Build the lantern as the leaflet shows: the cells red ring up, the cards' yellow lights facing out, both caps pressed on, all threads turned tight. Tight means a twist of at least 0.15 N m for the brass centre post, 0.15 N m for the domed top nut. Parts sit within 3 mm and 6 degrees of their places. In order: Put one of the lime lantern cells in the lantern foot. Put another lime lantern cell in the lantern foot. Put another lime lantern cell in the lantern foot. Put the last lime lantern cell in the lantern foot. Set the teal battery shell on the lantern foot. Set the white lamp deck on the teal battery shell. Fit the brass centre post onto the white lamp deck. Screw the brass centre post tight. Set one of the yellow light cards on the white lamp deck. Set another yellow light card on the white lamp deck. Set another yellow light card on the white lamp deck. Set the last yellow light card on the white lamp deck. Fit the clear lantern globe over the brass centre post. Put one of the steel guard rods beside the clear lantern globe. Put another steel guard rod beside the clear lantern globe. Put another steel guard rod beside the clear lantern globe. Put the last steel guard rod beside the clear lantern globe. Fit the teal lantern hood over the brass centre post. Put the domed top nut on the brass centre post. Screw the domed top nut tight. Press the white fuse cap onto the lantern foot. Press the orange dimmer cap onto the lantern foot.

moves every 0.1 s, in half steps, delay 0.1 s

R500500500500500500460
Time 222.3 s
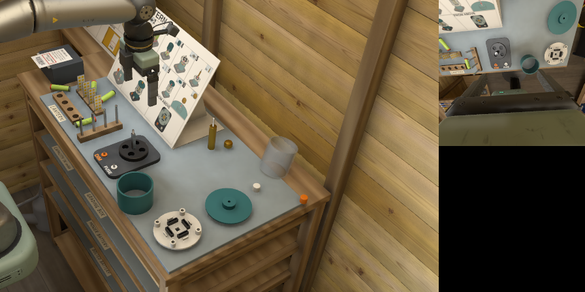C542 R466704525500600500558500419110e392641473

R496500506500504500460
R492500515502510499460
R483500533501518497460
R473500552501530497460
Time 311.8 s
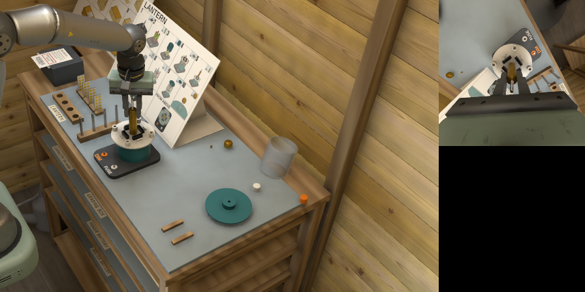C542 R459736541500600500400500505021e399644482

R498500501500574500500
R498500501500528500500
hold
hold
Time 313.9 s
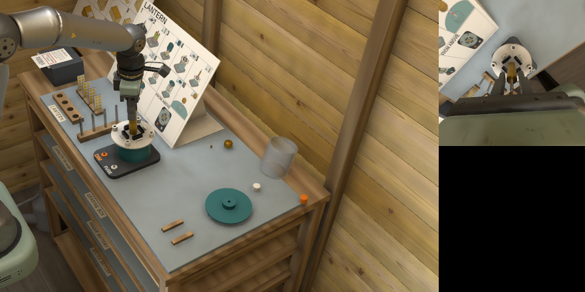C542 R459736542500600500512500401028e402644480

R500498500500386500500
R500500500500386500500
R500500500500386500500
R500500500500386500500
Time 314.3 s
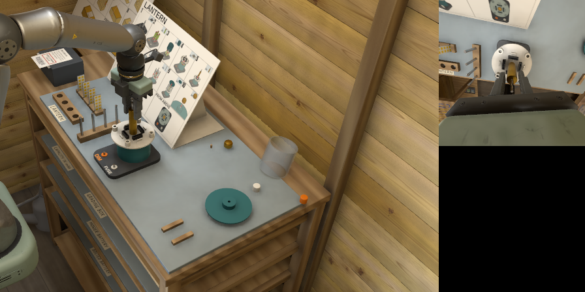C542 R459736541500600500584500445028e403644478

R500500500500388500500
R500500500500388500500
R500500500500386500500
R500500500500386500500
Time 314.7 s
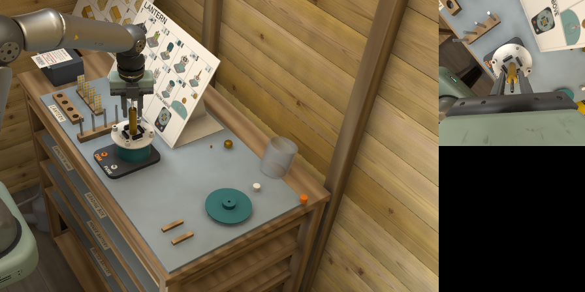C542 R459736542500600500596500529028e404644477

R500500500500388500500e512502489
R500500500500388500500
R502500499500386500500
R500500500500386500500
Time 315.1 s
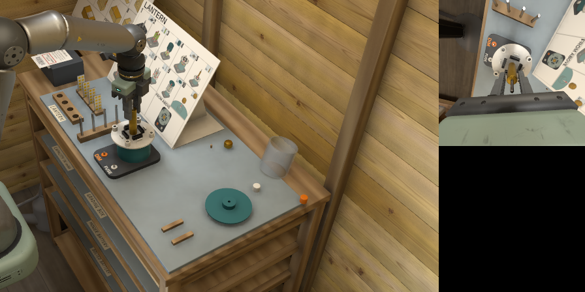C542 R459736541500600500539500592028e407644475

R500500500500388500500
R500500500502406499486
R500500500502450499500
R500500500500486500500
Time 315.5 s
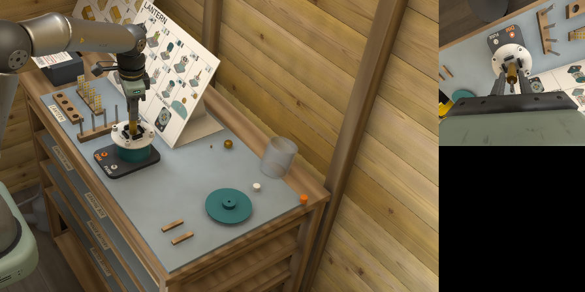C542 R459736542500600500459500591023e409645474

hold
R500500500500518500500
R500500500500564500500
R500500500500600500490
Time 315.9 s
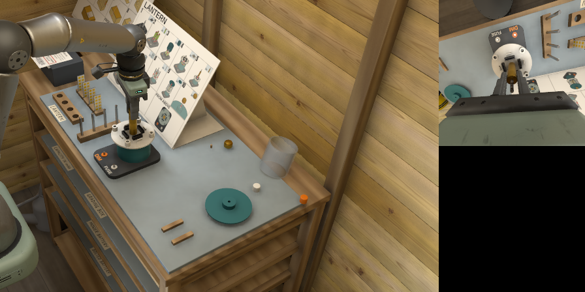C542 R459736541500600500458500591021e409645474

R500500500500612500500
R500500500500612500500
R500500500500612500500
R500500500500614500500
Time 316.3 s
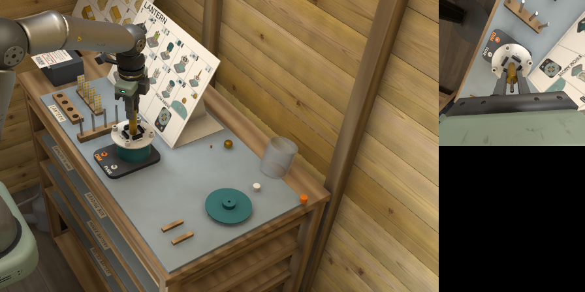C542 R459736542500600500538500593021e406644476

R500500500500614500500
R500500500500614500500
R500500500500614500500
R500500500500614500500
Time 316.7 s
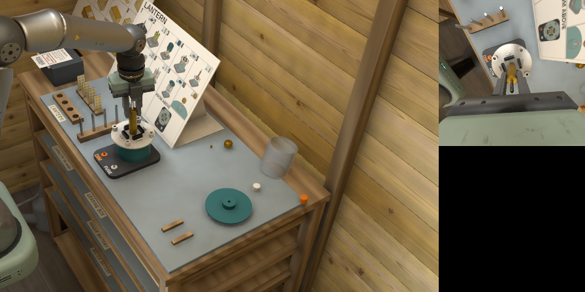C542 R459736542500600500595500530021e404644477

R500500500500614500500
R499500498500612500500
R497500499500612500500
R497500499500614500500
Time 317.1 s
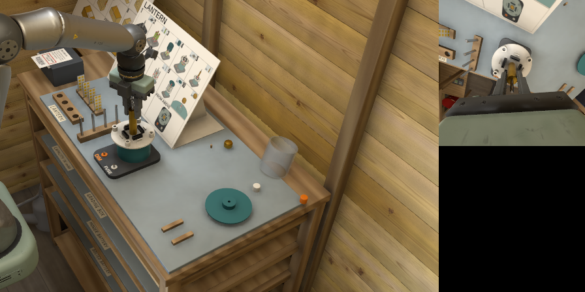C542 R459736542500600500584500446021e403644479

R498500501500614500500
R498500501500614500500
R498500501500614500500
R498500501500612500500
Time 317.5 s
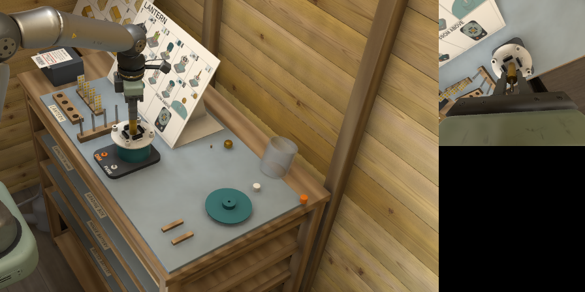C542 R459736542500600500512500401021e402644480

R498500501500612500500
R498500501500614500500
R498500501500614500500
R498500501500614500500
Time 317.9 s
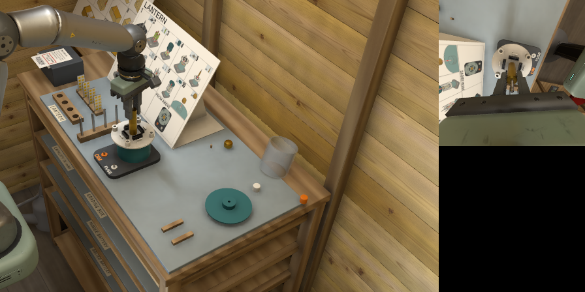C542 R459736541500600500431500427021e400644481

R498500501500614500500
R498500501500612500500
R498500501500612500500
R498500501500596500500
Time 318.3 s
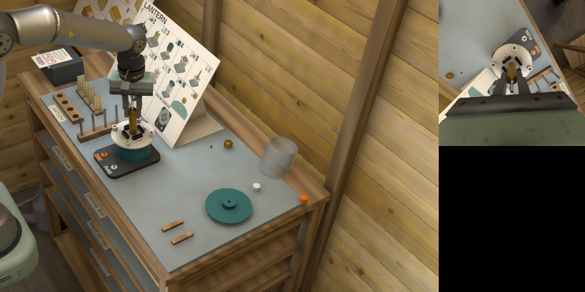C542 R459736541500600500400500506021e399644483

R498500501500552500500
hold
hold
R500500500500498500510
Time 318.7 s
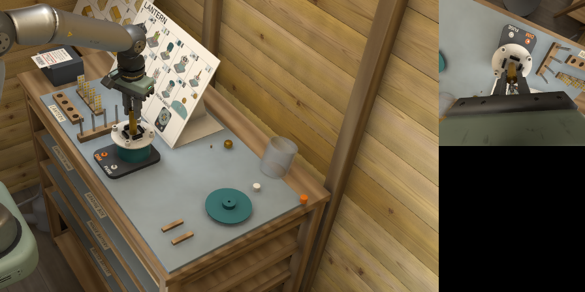C542 R459736541500600500413500549021e398644483

R500500500500498500507
R500500500500496500500
R500500500500460500500e508500494
R500500500500414500500
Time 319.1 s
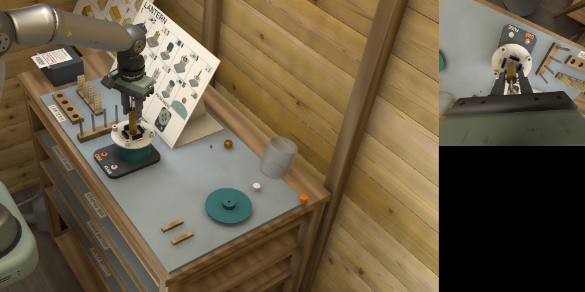C542 R459736542500600500412500548028e399644483

R502500499500392500500
R500500500500388500500
R500500500500388500500
R500500500500386500500
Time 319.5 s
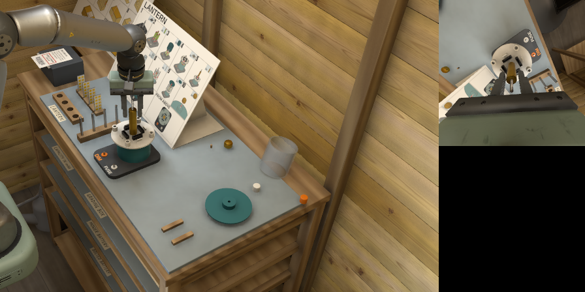C542 R459736542500600500403500475028e400644482

R500500500500386500500
R500500500500388500500
R500500500500386500500
R500500500500386500500
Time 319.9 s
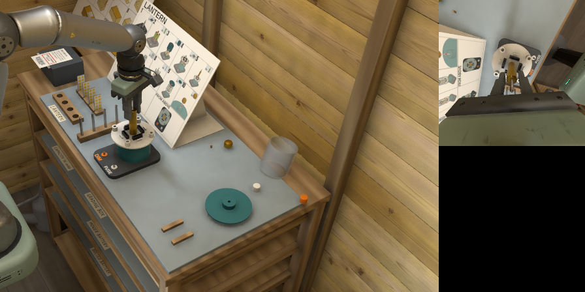C542 R459736542500600500457500410028e401644481

R500500500500388500500
R500500500500386500500
R500500500500386500500
R500500500500388500500
